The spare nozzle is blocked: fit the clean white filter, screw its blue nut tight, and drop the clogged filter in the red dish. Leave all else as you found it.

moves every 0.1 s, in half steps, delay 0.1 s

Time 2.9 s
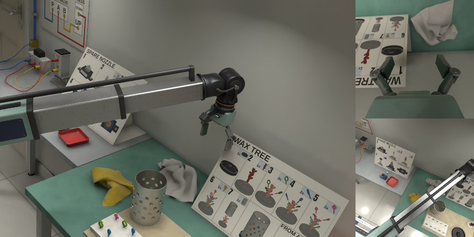C528 R561667538500600500427500568096e538615530

hold
R492500503
R480498510
R455496524
R428494537
R403494551
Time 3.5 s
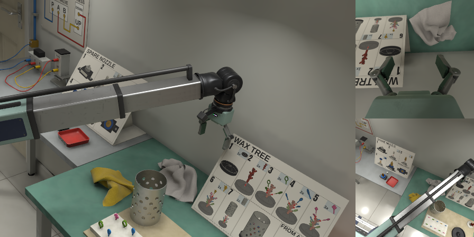C528 R558667539500600500427500568096e535615531

R388496560
R380500563
R378502565
R377506563
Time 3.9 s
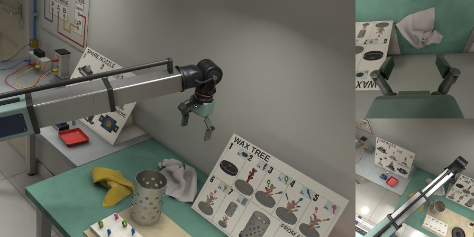C528 R541666548500600500427500568096e519615539

R377510563
R377516563
R377520563
R377526563
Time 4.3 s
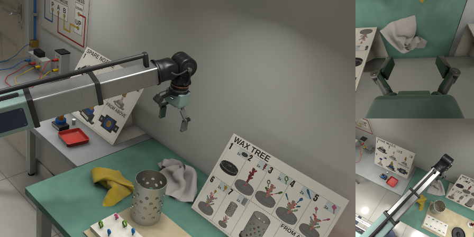C528 R521667559500600500427500568096e500616547

R378532565
R378536565
R378538565
R376540564
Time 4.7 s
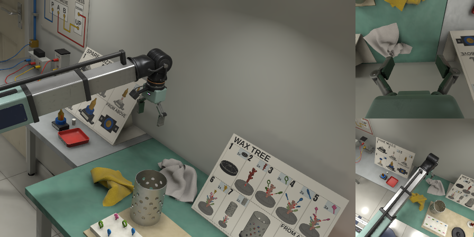C528 R501672570500600500427500568096e481621556

R376540564
R377542563
R378542565
R378542565
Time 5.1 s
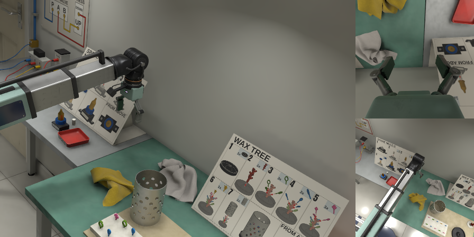C528 R480679580500600500427500568096e462627564

R378540565
R377540563
R377540563
R377538563
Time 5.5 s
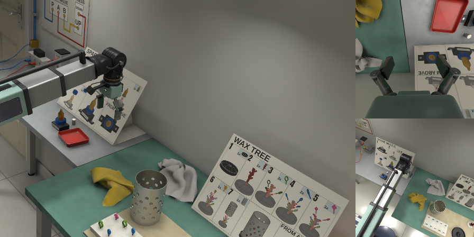C528 R460686591500600500427500568096e444633572

R377536563
R377534563
R377530563
R378526565
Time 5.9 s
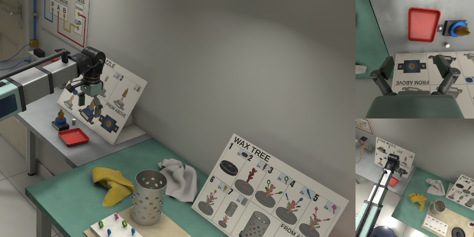C528 R440692601500600500427501568096e426639581

R378524565
R385522560
R397518553
R422514539
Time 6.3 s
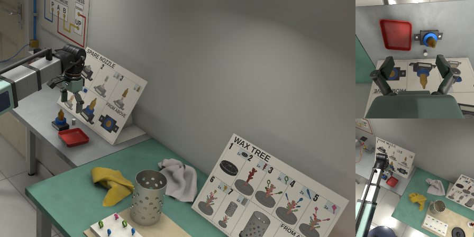C528 R420696612500600500427501568096e409642589

R448512527
R472508516
R488506507
hold
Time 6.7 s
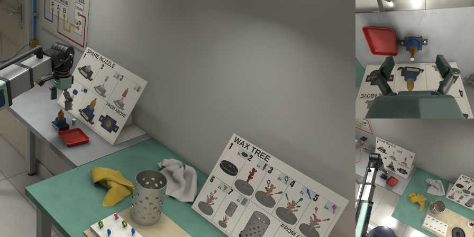C528 R409698617500600500427500568096e400644594

R500502500
hold
hold
R500506500500546500500
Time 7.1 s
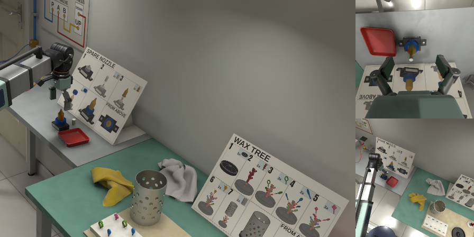C528 R409699617500600500427500568096e400644594

R502512499500592500500
R503524498500628500500
R505534496500640500464
R506546495500646500500
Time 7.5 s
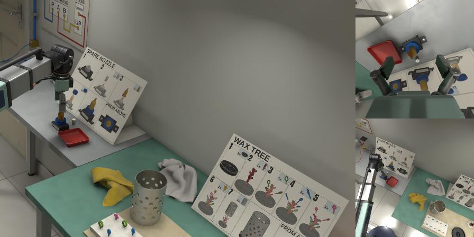C528 R409701617500600500468500595096e400646594

R506552495500646500500
R506552495500646500500
R505548496500646500500
R503538498500646500500
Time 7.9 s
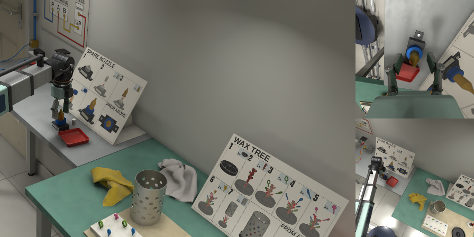C528 R410709616500600500548500588060e401653593

R503532498500646500500
R502522499500646500500
R502514499500640500500
R500508500502602499500
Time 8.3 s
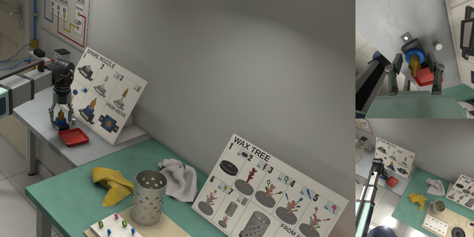C528 R411714616500600500597500523060e402657593

hold
hold
hold
hold
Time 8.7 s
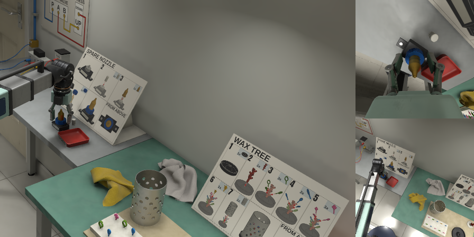C528 R411715616500600501599500489060e401658593

hold
R500500500498500501470
hold
hold
R500500500500500500500
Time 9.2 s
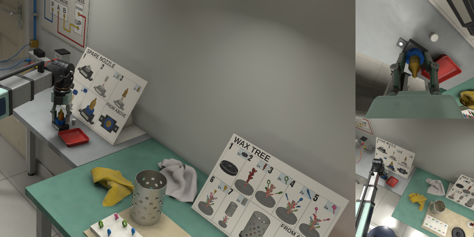C528 R411715616500600500599500489044e401658593

hold
hold
R500500500500474500500
R500500500500426500500
R500500500500380500500
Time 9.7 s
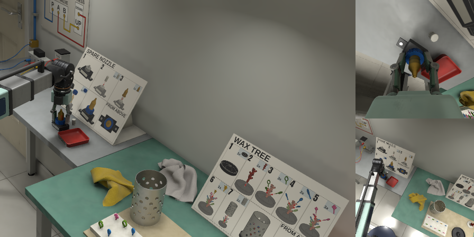C528 R411715616500600500600500492044e402658593

R500500500500354500500
R500500500500346500500
R500500500500344500500
R500500500500344500500
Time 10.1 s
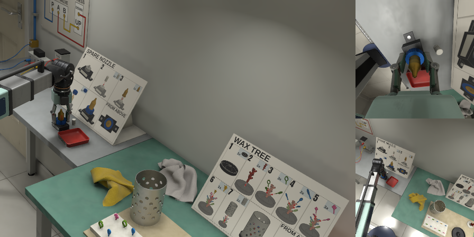C528 R411715616500600500580500560044e401658593

R500500500500342500500
R500500500500342500500
R500500500500342500500
R500500500500342500500
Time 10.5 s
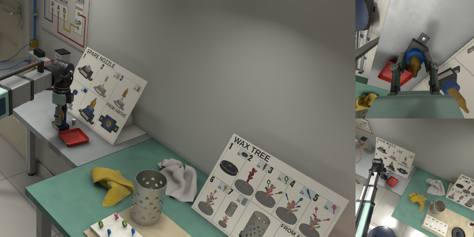C528 R410715616500600500503500600044e401658593

R500500500500342500500
R500500500500342500500
R500500500500342500500
R501500502500342500500
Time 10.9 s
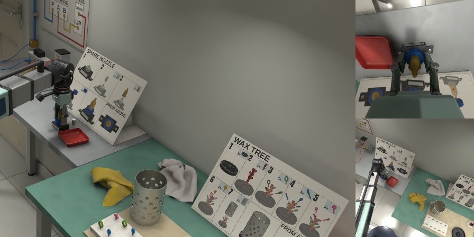C528 R411715616500600500424500565044e401658593

R501500502500342500500
R500500500500342500500
R498500501500342500500
R498500501500342500500
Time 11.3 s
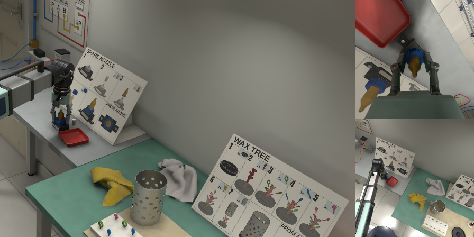C528 R411715616500600500402500481044e401658593

R498500501500342500500
R498500501500344500500
R498500501500344500500
R498500501500342500500
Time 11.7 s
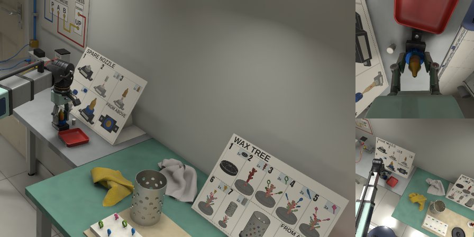C528 R411715616500600500453500412044e401658593

R498500501500342500500
R498500501500342500500
R498500501500342500500
R500500500500368500500
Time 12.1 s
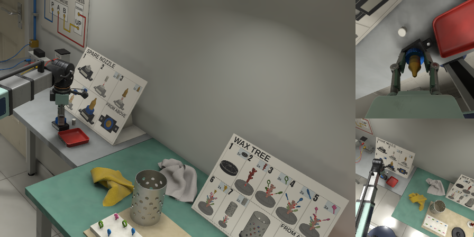C528 R411715616500600500539500408044e401658593

R500500500500416500500
hold
hold
hold
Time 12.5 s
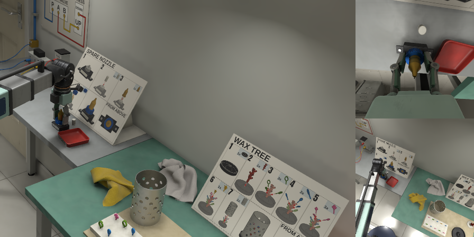C528 R411715616500600500583500445044e402658593

hold
R500500500500550500511
R500500500500600500500
R500500500500638500500
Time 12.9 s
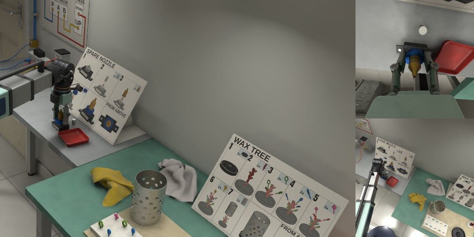C528 R411715616500600500581500441044e402658593

R500500500500652500500
R500500500500656500500
R500500500500658500500
R500500500500658500500
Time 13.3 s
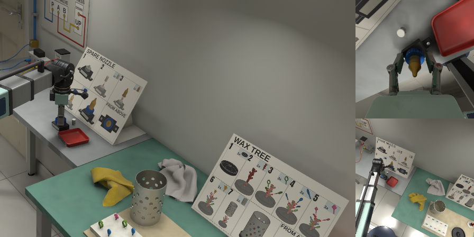C528 R411715616500600500513501401055e402658593

R500500500500658500500
R500500500500658500500
R500498500498658501500
R500498500498658501500
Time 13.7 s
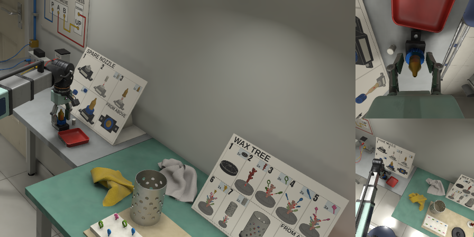C528 R411715616500600501431501428055e401658593

R500500500500658500500
R500500500500658500500
R498500501500658500500
R498500501500658500500
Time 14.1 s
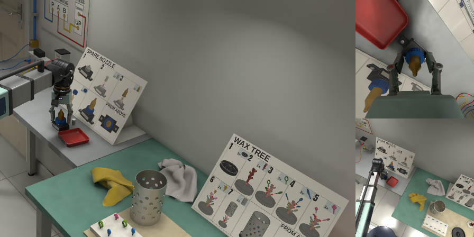C528 R411715616500600500400500510055e401658593

R500500500500658500500
R500500500500658500500
R500500500500658500500
R500500500500658500500
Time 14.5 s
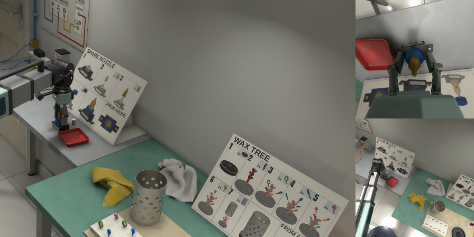C528 R411715616500600500445500584055e401658593

R500500500500658500500
R500500500500658500500
R500500500500658500500
R500500500500658500500
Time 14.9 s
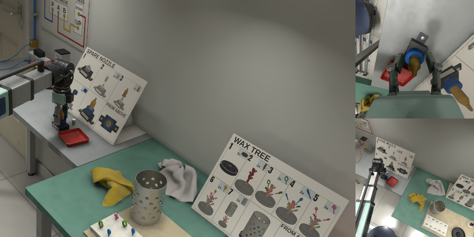C528 R411715616500600500532500595055e401658593

R500498500500642500475
R500498500500558500500
R500500500500462500500
R500500500500388500500
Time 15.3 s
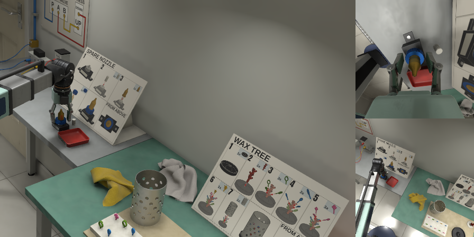C528 R411714616500600500588500547050e402658593

R500500500502354499500
R500500500502344499500
R500500500500342500500
R500500500500342500500
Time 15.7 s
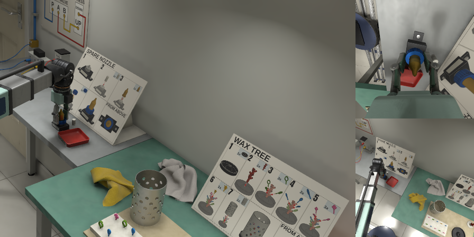C528 R410714616500600500537500593043e401658593

R500500500500342500500
R500500500500342500500
R501500502500342500500
R501500502500342500500
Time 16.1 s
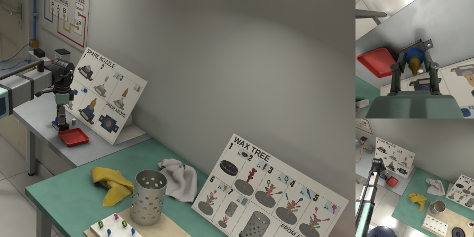C528 R410714616500600500451500587043e401658593

R501500502500342500500
R501500502500342500500
R501500502500342500500
R500500503500342500500
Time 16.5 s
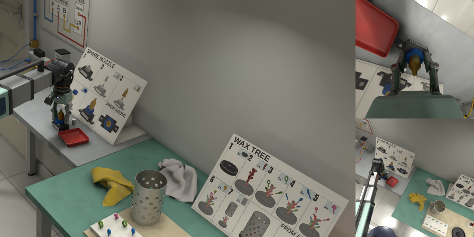C528 R411714616500600500401500516043e401657593

R498500501500342500500
R498500501500342500500
R500500500500342500500
R500500500500342500500
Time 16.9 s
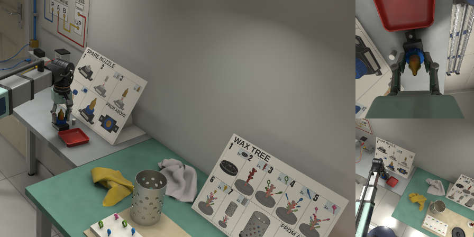C528 R411714616500600500426500433043e401657593

R500500500500342500500
R500500500500342500500
R500500500500340500500
R500500500500340500500
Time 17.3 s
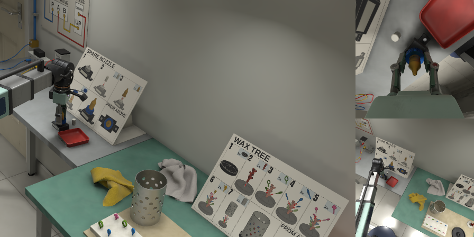C528 R411714616500600500506500400043e401657593

R500500500500350500500
R500500500500392500500
R500500500500440500500
hold
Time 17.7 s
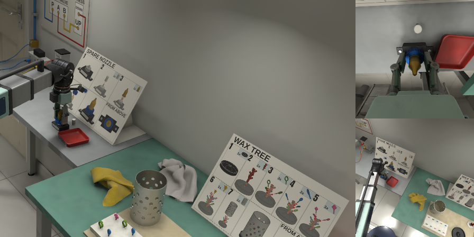C528 R411714616500600500578500438043e401657593

hold
hold
hold
R500500500500550500512
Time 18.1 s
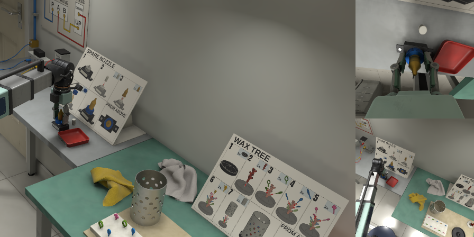C528 R411714616500600500584500446043e401657593

R500500500500600500500
R500500500500640500500
R500500500500652500500
R500500500500656500500
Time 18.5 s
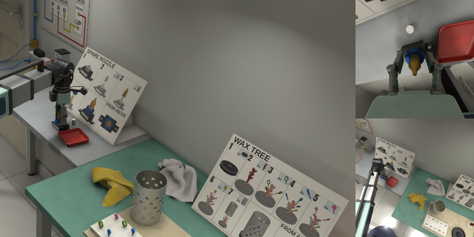C528 R411714616500600500544500410055e401657593

R500500500500658500500
R500500500500658500500
R500500500500658500500
R500500500500658500500
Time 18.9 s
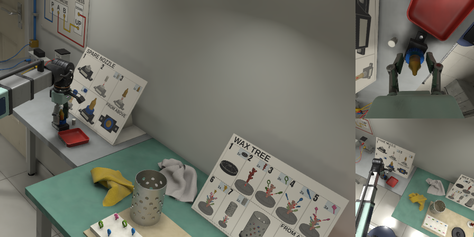C528 R411714616500600500458500409055e401657593

R500500500500658500500
R500500500500658500500
R500500500500658500500
R500500500500658500500
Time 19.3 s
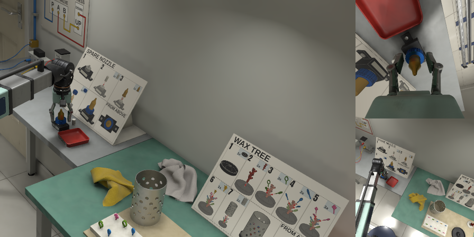C528 R411714616500600500403500476055e401657593

R500500500500658500500
R500500500500658500500
R500500500500658500500
R500500500500658500500
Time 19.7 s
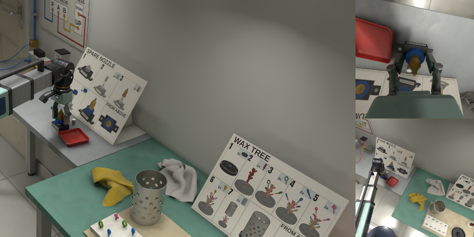C528 R411714616500600500421500561055e401657593

R500500500500658500500
R500500500502658499500
R500500500502658499500
R500500500500658500500
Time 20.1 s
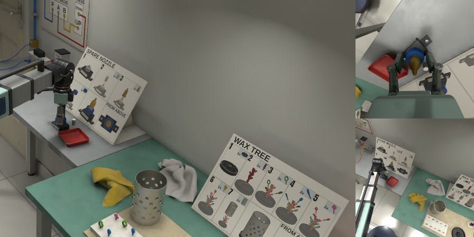C528 R411714616500600500499500600055e401657593

R500500500500640500475
R500500500500558500500
R500500500500462500500
R498500501500388500500
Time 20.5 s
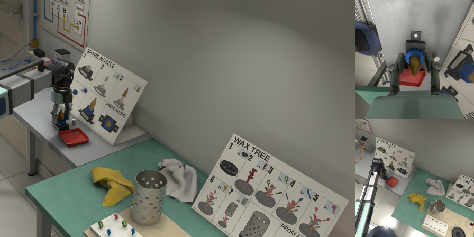C528 R411714616500600500557500582043e401657593

R498500501500354500500
R500500500500344500500
R500500500500342500500
R500500500500342500500
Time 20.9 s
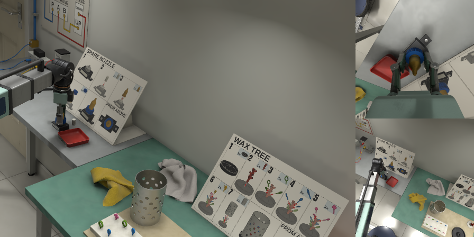C528 R411714616500600500482500598043e401657593

R500500500500342500500
R500500500500342500500
R500500500500342500500
R500500500500342500500
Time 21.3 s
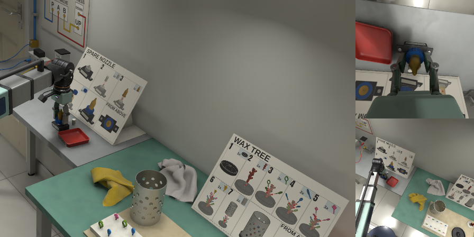C528 R411714616500600500412500547043e401657593

R500500500500342500500
R500500500500342500500
R500500500500342500500
R500500500500342500500
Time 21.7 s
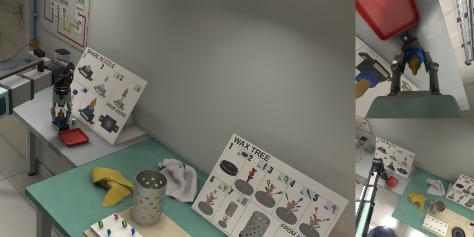C528 R411714616500600500408500461043e401657593

R500500500500342500500
R500500500499342498500
R500500500499342498500
R500500500500342500500
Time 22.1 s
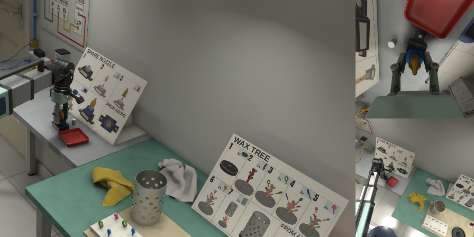C528 R411714616500600500473500404043e401657593

R500500500500342500500
R500500500500342500500
R500500500500350500500
R500500500500390500500
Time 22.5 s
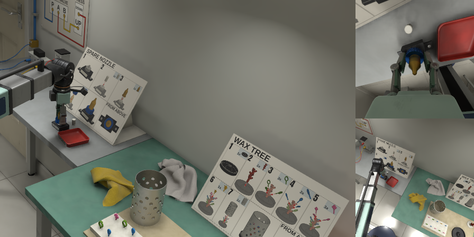C528 R411714616500600500558500419043e401657593

hold
hold
hold
hold
